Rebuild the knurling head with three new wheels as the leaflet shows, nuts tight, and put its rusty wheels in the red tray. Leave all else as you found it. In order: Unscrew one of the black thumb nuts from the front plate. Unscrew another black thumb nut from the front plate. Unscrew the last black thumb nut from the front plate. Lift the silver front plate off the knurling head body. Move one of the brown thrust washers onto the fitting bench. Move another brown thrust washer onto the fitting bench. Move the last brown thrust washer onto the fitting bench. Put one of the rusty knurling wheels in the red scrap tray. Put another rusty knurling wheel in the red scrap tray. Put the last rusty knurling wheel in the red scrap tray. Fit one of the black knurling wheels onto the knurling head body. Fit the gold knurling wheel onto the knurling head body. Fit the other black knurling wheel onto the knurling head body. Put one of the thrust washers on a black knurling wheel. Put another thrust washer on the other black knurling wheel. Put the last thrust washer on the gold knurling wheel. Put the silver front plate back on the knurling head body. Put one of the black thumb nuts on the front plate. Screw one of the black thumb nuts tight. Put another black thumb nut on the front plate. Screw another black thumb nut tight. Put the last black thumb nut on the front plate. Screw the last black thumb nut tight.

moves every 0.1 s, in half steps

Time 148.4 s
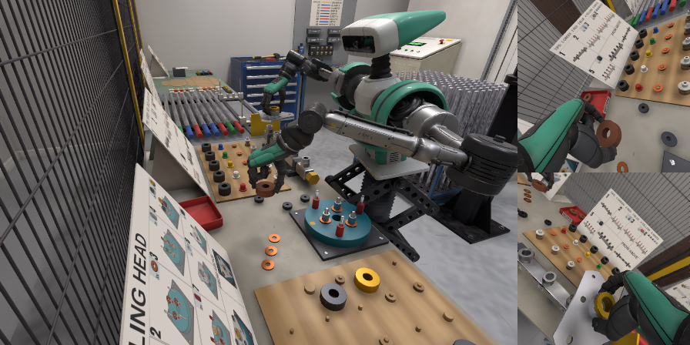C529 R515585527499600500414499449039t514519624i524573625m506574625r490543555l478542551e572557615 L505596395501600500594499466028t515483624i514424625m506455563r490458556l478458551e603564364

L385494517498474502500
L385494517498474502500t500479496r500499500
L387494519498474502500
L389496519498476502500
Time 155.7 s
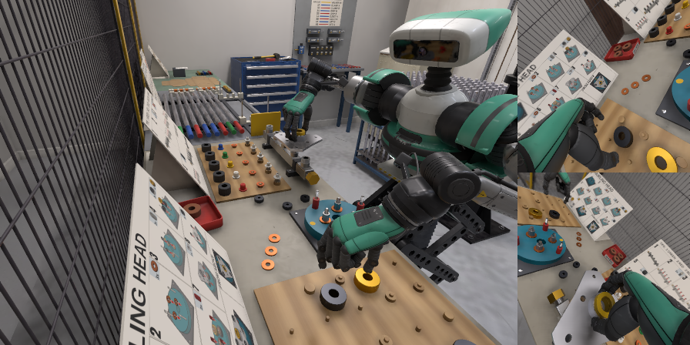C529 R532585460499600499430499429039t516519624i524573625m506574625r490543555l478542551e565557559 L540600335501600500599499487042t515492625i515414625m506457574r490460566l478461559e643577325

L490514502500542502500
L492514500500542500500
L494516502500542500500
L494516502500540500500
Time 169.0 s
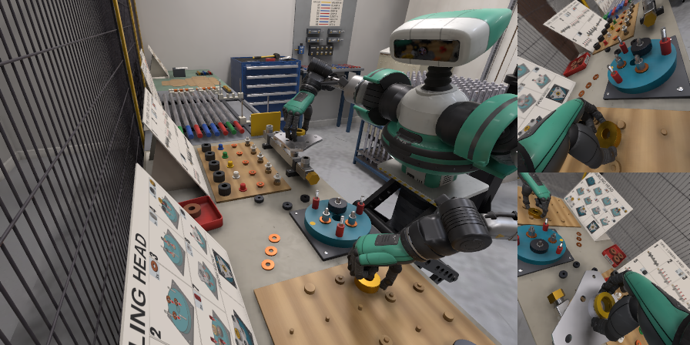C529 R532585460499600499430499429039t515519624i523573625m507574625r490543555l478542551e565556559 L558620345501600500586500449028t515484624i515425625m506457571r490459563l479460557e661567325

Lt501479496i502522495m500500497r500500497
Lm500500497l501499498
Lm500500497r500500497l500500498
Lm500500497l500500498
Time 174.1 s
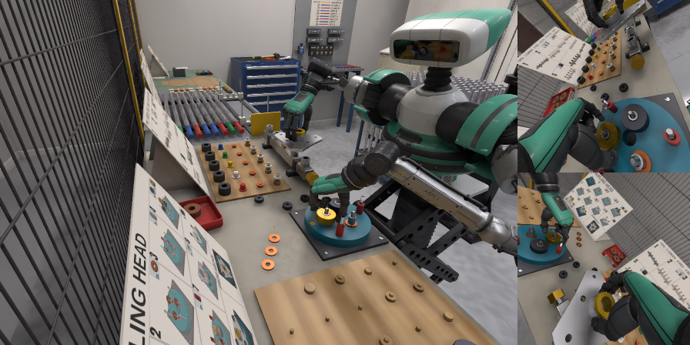C529 R532585460499600499430499429039t515519624i523573625m506574625r490543555l478542551e565557559 L544612389501600500576500435038t515490624i514416625m506457574r490459564l478461557e628590331

Li501500500r500500502l501500502
Lr500500502
L502496500t500503500i500497500
L502478500m500500501l500500501
L502458498i500498500
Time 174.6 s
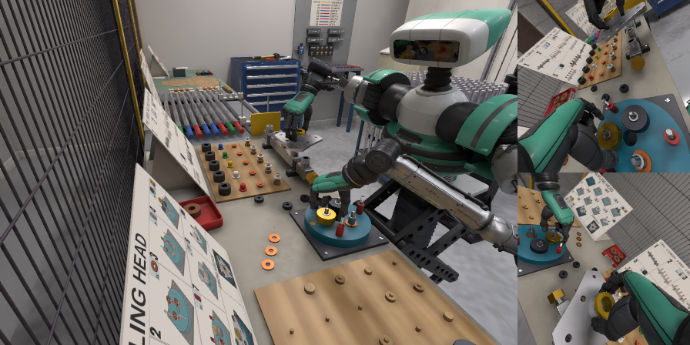C529 R532585460499600499430499429039t515519624i523573625m506574625r490543555l478542551e565557559 L544609389501600500576500435042t515492624i515414625m506457574r490459566l479461559e628589330

L511442481
L522438461e521464483
L539452430
L550474410
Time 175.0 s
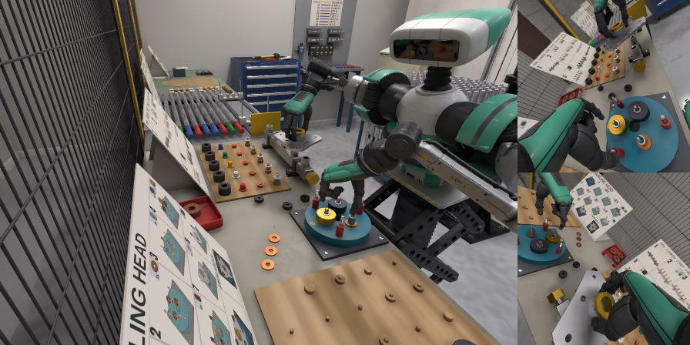C529 R532585460499600499430499429039t515519624i523573625m506574625r490543555l478542551e565556559 L549599380500600500576500435042t515492624i515414625m506457575r490459566l478461559e632583327

L557492397
Rt503532490m499485495 L555496395
L555500395
L555500397
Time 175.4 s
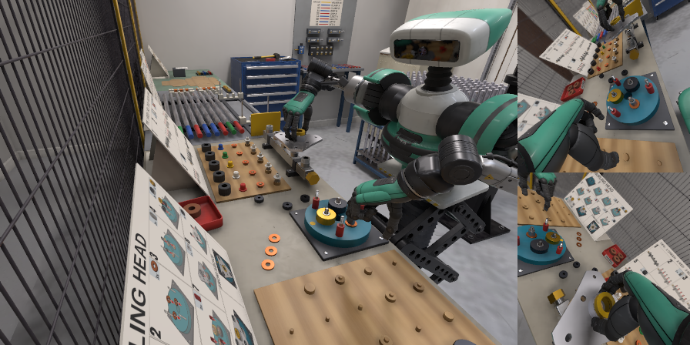C529 R532585460499600499430499429039t515519624i523573625m505574625r490543555l478542551e565556559 L560598358500600501576500435042t515492624i515414625m506457575r490459566l478461559e654571324

L557500397
Rt503534489i499482495m500484494 L557500395e573400523
L555498395e551426524
L555498393e539448522
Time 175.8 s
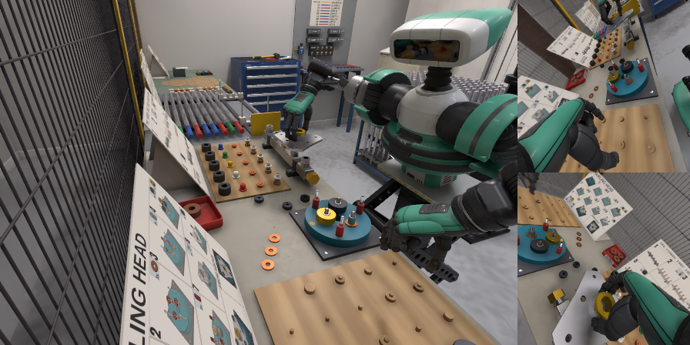C529 R532585460499600499430499429039t515519624i524573625m506573625r490543555l478542551e565557559 L570598340500600500576500435042t515492624i515414625m506457575r490459566l478461559e669552328

L555500395e529462519
L555502395e519478513
L553512397e508492506
L550526406
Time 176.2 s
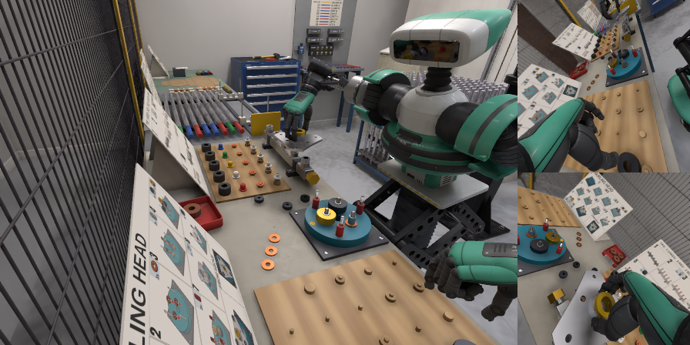C529 R532585460499600499430499429039t515519624i524573625m506573625r490543555l478542551e565557559 L582599316500600500576500435042t515492624i515414625m506457575r490459566l478461559e674546331

L537548430
L524562457
L509560482
L504544494500500498500
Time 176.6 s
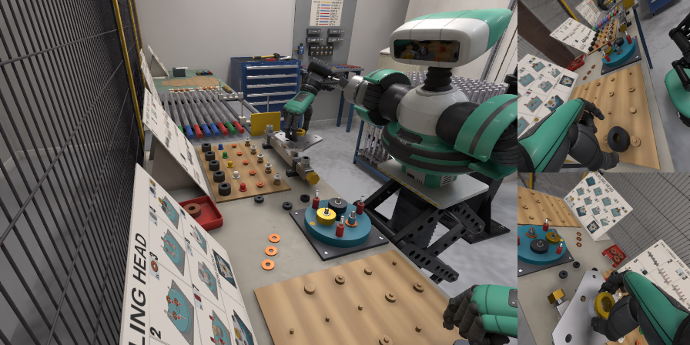C529 R532585460499600499430499429039t515519624i524573625m506573625r490543555l478542551e565557559 L586611308500600500576500435042t515492624i515414625m506457575r490459566l478461559e674548330

L500524500
L500508502500500500500
hold
hold
hold
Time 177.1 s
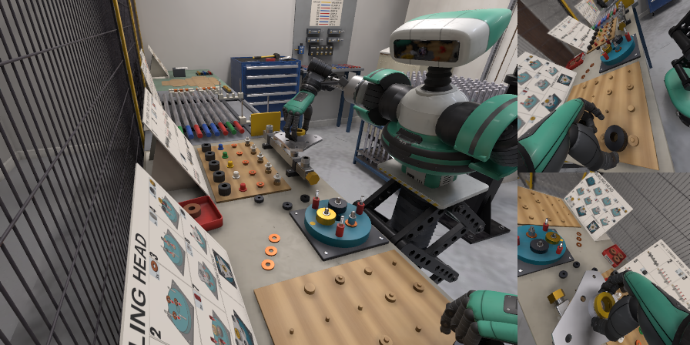C529 R532585460499600499430499429039t515519624i524573625m506573625r490543555l478542551e565557559 L586613308501600500576500435042t515492624i515414625m506457575r490459566l478461559e673549330

L504514500
L508530500
L508538500
L504530500
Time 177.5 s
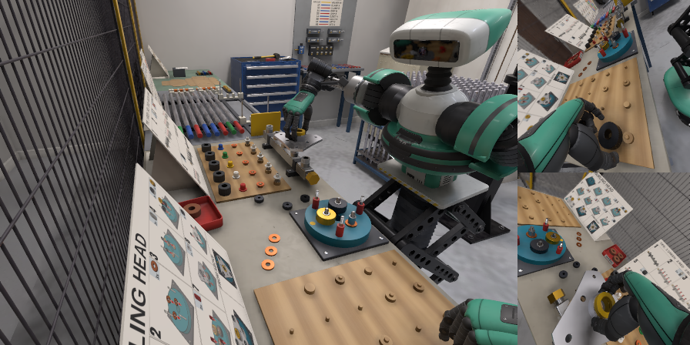C529 R532585460499600499430499429039t515519624i524573625m506573625r490543555l478542551e565557559 L587618308501600500576500435042t515492624i515414625m506457575r490459566l478461559e673549330

L500518500
hold
hold
Lt500498500i500503500
Lt500492500i500508500
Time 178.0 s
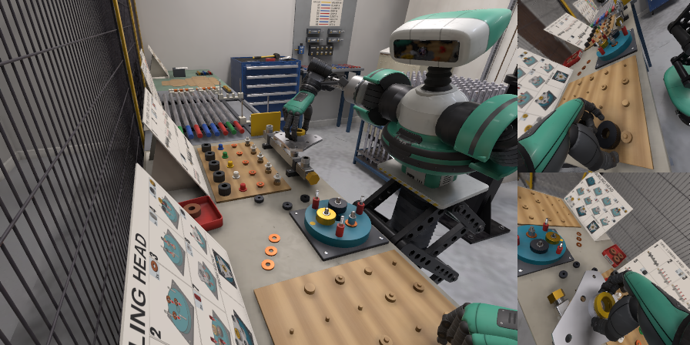C529 R532585460499600499430499429039t515519624i524573625m506573625r490543555l478542551e565557559 L587620308501600500576500435042t515492624i515414625m506457575r490459566l478461559e673550330

Lt500488500i500512500
Lt500489500i500511500
Lt500493500i500505500
Lt500499499i500504499m500500499
Lt501491498i502512498m500500497r500500498l500500498
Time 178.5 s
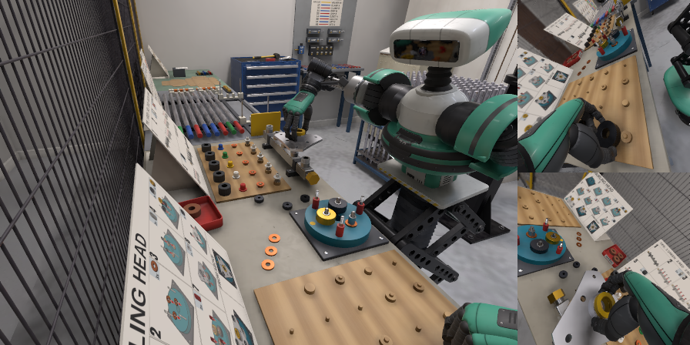C529 R532585460499600499430499429039t515519624i524573625m506573625r490543555l478542551e565557559 L587620308501600500576500435029t515484624i515424625m506457574r490459566l478461559e673550330

Lt501483497i502519496r500500497l501500497
Lt501481497i502519496m500500497r500500497
Lt501479496i502521495m500500497r500500497l501499498
Rt502533489m500484495 Lm500500497r500500497l501500498
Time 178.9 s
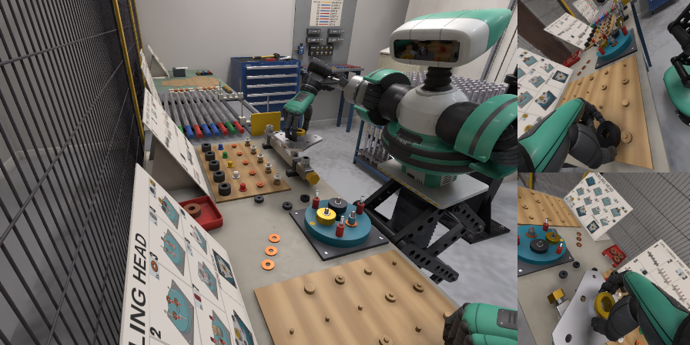C529 R532585460499600499430499429039t515519624i524573625m506573625r490543555l478542551e565557559 L587620308501600500576500435027t515483624i515425625m506457570r490459562l479460556e673550330

Lm500500497l500500498
Lm500500497r500500497l500500498
hold
L500490500m500500497r500499497l500499498
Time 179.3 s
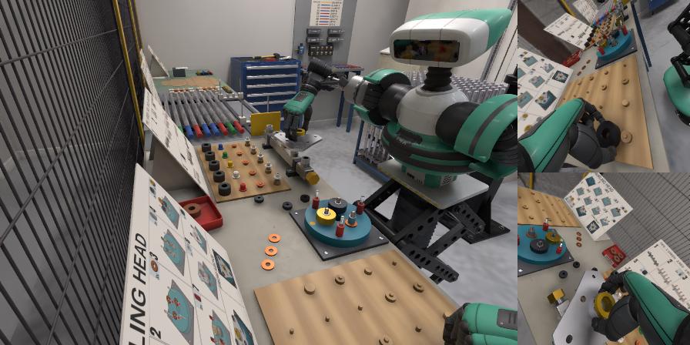C529 R532585460499600499430499429039t515519624i524573625m506574625r490543555l478542551e565557559 L587620308501600500576500435027t515483624i515425625m506457566r490460559l479460554e673550330

L502474500
L500452502
L498430506m500499498r500499498l500499498
L495414520
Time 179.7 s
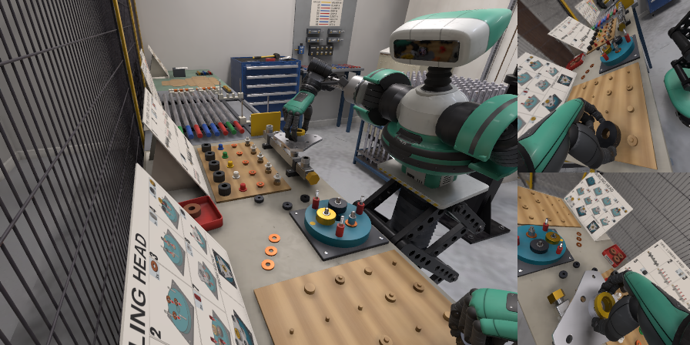C529 R532585460499600499430499429039t515519624i524573625m506574625r490543555l478542551e565557559 L587610309501600500576500435028t515483624i515425625m506456564r490458556l478459551e674548330

L488404541
Rt503532490i497483495m500484495 L479418565
L472448589
L467476604e502484506
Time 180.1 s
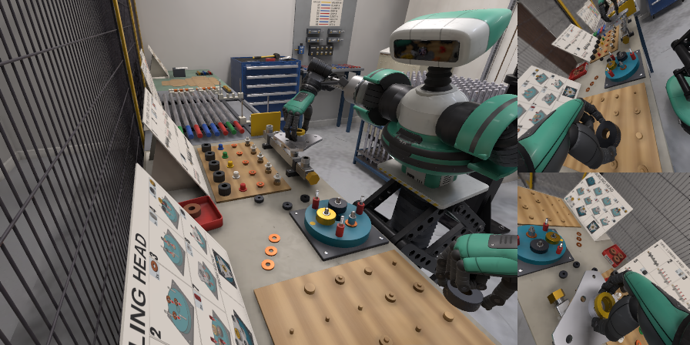C529 R532585460499600499430499429039t515519624i523573625m506574625r490543555l478542551e565557559 L582596323501600500576499435028t515483624i515425625m506456563r490458556l478458551e676545332

Rt504533490i498482495 L463492612e496488502
L461496612
Rt504534489 L461500612
L461498612
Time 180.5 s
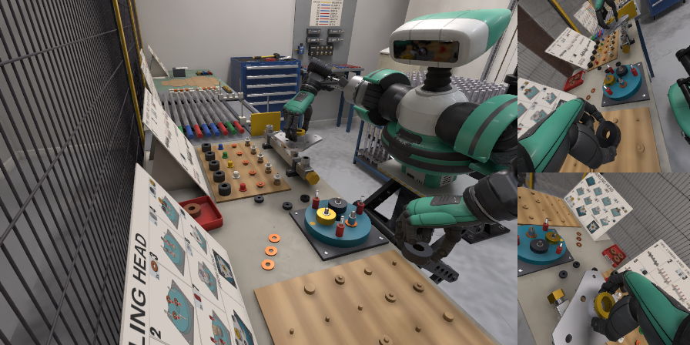C529 R532585460499600499430499429039t515519624i524573625m506574625r490543555l478542551e565557559 L574595345501600500576499435028t515483624i515425625m506456563r490458556l478458551e674544332

L463500612500500500500
L463498612500502500500
L463498608
L463498604e401658475
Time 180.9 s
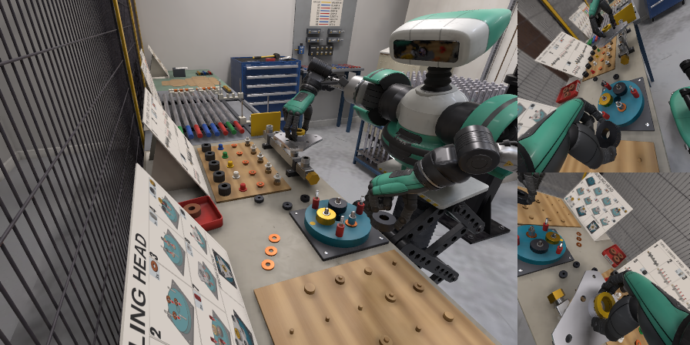C529 R532585460499600499430499429039t515519624i524573625m506574625r490543555l478542551e565557559 L568596365502600500575499434028t515483624i515425625m506456563r490458556l478458551e663560325

L461500604500498504500e384640495
L465508598e396594507
L473528575
L484540547
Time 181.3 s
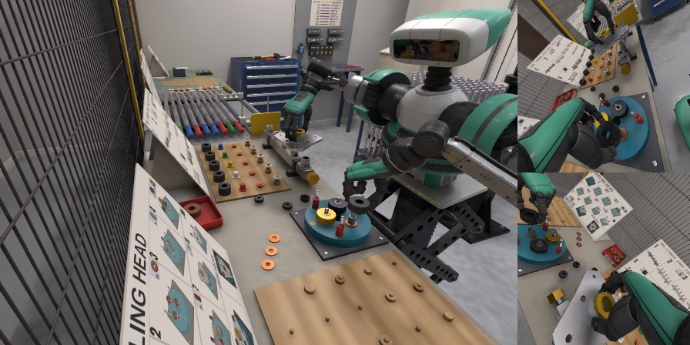C529 R532585460499600499430499429039t515519624i524573625m506574625r490543555l478542551e565556559 L560600385501600500576499435028t515483624i515425625m506456563r490458556l478458551e644582326

L495542520
L500530504
L502514498
hold
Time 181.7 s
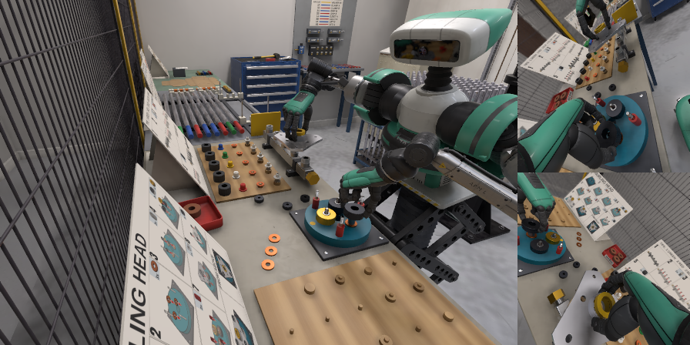C529 R532585460499600499430499429039t515519624i524573625m506574625r490543555l478542551e565556559 L560605386501600500576500435028t515483624i515426625m506456563r490458556l478458551e644584327

hold
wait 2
L500500502
L500504502
L500508502
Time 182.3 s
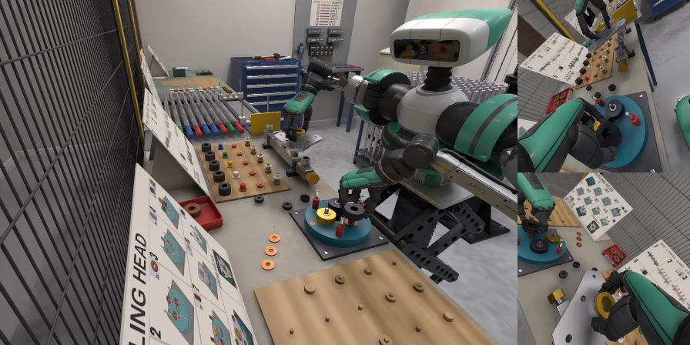C529 R532585460499600499430499429039t515519624i524573625m506574625r490543555l478542551e565556559 L560606386500600500576500435028t515483624i515426625m506456563r490458556l478458551e644584327

L500508500
L500510500
L500510500
L502510502
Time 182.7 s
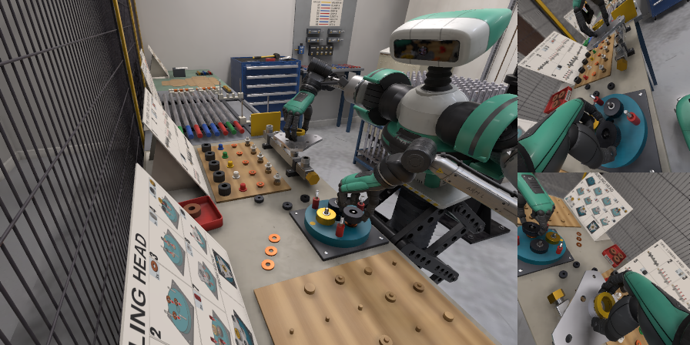C529 R532585460499600499430499429039t515519624i524573625m506574625r490543555l478542551e565556559 L560608386500600500576500435028t515483624i515426625m506456563r490458556l478458551e644585327

L502510502
L502510500
L500510500
L500508500t503479496m500499500r499499500
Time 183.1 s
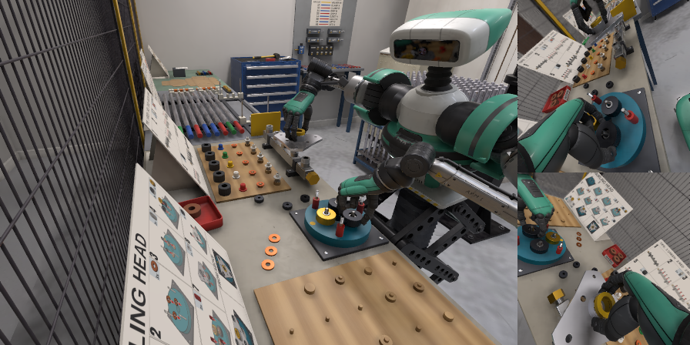C529 R532585460499600499430499429039t515519624i524573625m506574625r490543555l478542551e565556559 L560611386500600500576500435028t515483624i515426625m506456563r490458556l478458551e645585327

L500508500t502483497i502517497
Lt501494499i501506499m500500499r500499500
Lt499500500i500499500m500501500r501501500
Lt499501500i500499500
Lt500502500i500499500
Lt500502500i500498500
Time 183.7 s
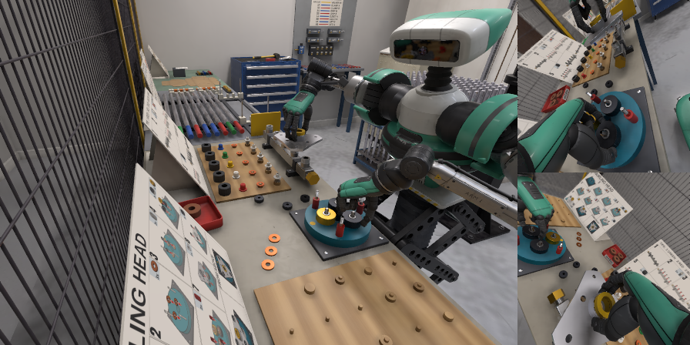C529 R532585460499600499430499429039t515519624i524573625m506574625r490543555l478542551e565556559 L560612386500600500576500435032t515486624i515423625m506456563r491458556l478458551e646585327

Lt500505500i500495500m500500501r500500501l500500501
Li500494500m500501506r500501502l501503503
Lt500503500m500501508r499501506l501502505
Lm500501507l500501503
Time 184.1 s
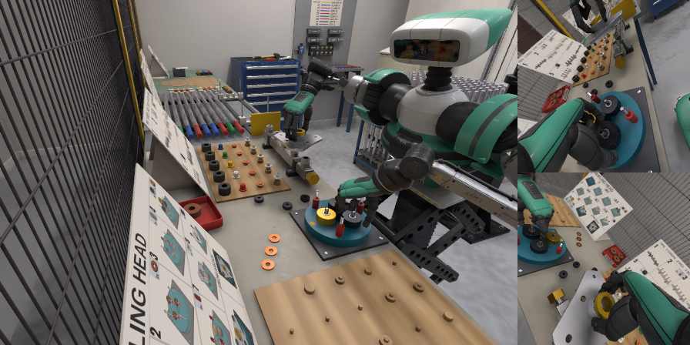C529 R532585460499600499430499429039t515519624i524573625m506574625r490543555l478542551e565556559 L560612386500600500576500435038t515490624i515417625m506457570r490460560l479461554e646585327

Lm500500505l500500505
Lm500499503r500500502l500500503
Lt500499500m500499502r500500502l500500503
Lr500500502
Lr500500502
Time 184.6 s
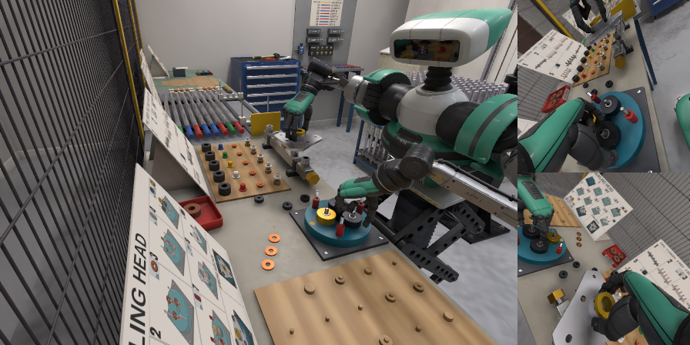C529 R532585460499600499430499429039t515519624i524573625m506574625r490543555l478542551e565556559 L560612386500600500576500435038t515490624i515417625m506456574r490460564l478461559e646585327

Lr500500502l501500501
L502494500
L502482500
L502468500
L500452500
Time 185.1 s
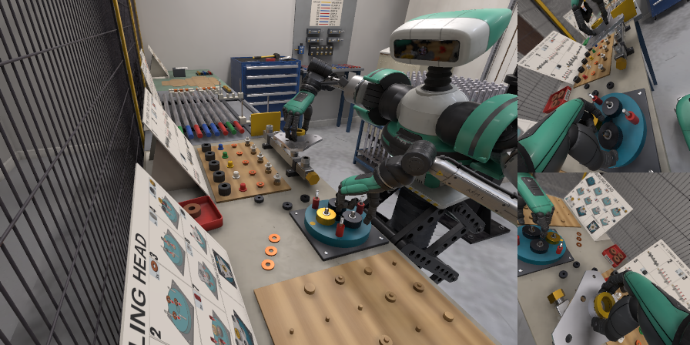C529 R532585460499600499430499429039t515519624i524573625m506574625r490543555l478542551e565556559 L560609386500600500576500435038t515490624i515417625m506456574r490460566l479461559e645585327

L500446500
L500448500
L502460500
L502478500
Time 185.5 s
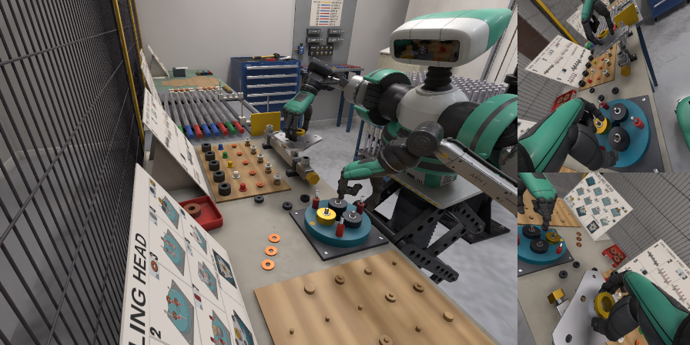C529 R532585460499600499430499429039t515519624i524573625m506574625r490543555l478542551e565556559 L560599386500600500576500435038t515490624i515417625m506456574r490460566l479461559e641584327

hold
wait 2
Lt500502500i500497500
Lt500508501i500490501
Lt500516500i500483500
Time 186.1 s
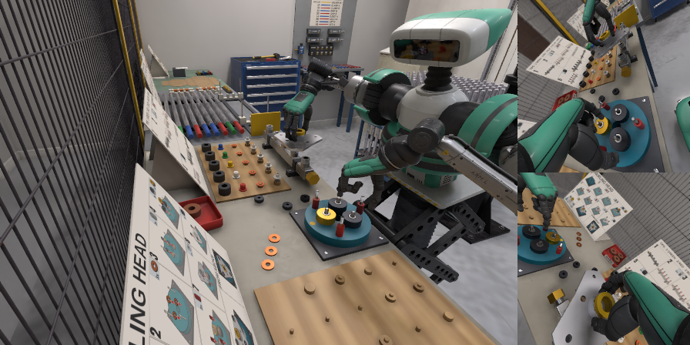C529 R532585460499600499430499429039t515519624i524573625m506574625r490543555l478542551e565556559 L560598386500600500576500435048t515495625i515409626m506456574r490460566l479461559e640584327

Lt500519499i500482498
Lt500514498
hold
hold
hold
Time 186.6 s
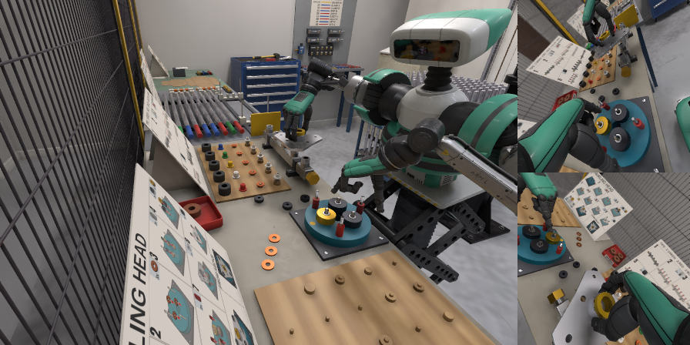C529 R532585460499600499430499429039t515519624i524573625m506574625r490543555l478542551e565556559 L560598386500600500576500435072t515512623i515395624m506456574r490460566l479461559e640584327

L486500493t500498501i500502501
L467500482500498500500t500493501i500507501
L447502470500494500500t500488501i500511501
L434502463500490500500t500487501i500512499
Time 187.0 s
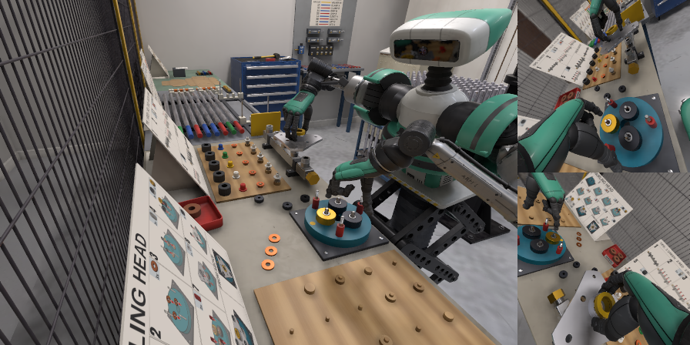C529 R532585460499600499430499429039t515519624i524573625m506574625r490543555l478542551e565556559 L554598383501600500577500436062t515506624i515403625m506456574r490460566l479461559e636585328

L420504456500484500500i500513491
L412504452500480502500i500514484
L405504448498476502500t500499497i501511485
L405504446498472502500t500495493i501508492
